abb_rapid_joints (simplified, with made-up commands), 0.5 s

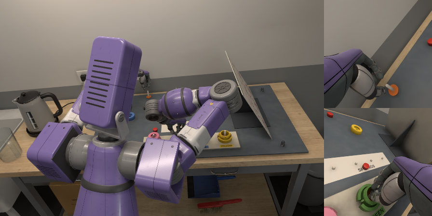R joints 137 33 -110 134 72 -100 139, 417 -116 75, 0 1 -100, 76 -65 0, 7, tips 15 34 125, 24 56 126, 6 57 125, -10 40 61. L joints 128 13 -124 30 120 -46 3, 764 167 91, 0 0 -100, -98 18 0, 17, tips 15 -31 125, 24 -63 125, 6 -63 125, -10 -40 66. Torso joints 409. Base. Camera -382 -394 855, 74 31 -59, 30 -95 -12
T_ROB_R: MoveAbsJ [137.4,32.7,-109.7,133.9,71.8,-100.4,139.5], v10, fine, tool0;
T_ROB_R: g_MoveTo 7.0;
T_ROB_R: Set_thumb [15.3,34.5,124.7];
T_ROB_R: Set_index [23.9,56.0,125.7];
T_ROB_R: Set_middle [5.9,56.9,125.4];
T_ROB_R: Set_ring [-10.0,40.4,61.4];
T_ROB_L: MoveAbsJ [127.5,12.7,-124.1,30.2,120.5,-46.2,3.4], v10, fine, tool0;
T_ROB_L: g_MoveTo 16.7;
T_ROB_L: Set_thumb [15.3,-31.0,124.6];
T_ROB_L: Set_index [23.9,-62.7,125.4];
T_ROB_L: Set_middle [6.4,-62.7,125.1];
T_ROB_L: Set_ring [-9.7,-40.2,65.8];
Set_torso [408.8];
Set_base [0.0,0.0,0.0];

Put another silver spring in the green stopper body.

T_ROB_R: MoveAbsJ [137.2,32.6,-109.8,133.9,71.5,-100.4,139.7], v10, fine, tool0;
T_ROB_R: g_MoveTo 0.0;
T_ROB_R: Set_thumb [15.3,35.5,124.8];
T_ROB_R: Set_index [23.9,55.0,125.7];
T_ROB_R: Set_middle [5.9,56.0,125.3];
T_ROB_R: Set_ring [-10.0,40.4,60.4];
T_ROB_L: MoveAbsJ [127.7,13.3,-125.0,33.2,119.2,-44.4,6.0], v30, fine, tool0;
T_ROB_L: g_MoveTo 16.8;
T_ROB_L: Set_thumb [15.1,-31.0,124.6];
T_ROB_L: Set_index [23.9,-62.6,125.4];
T_ROB_L: Set_middle [6.4,-62.6,125.1];
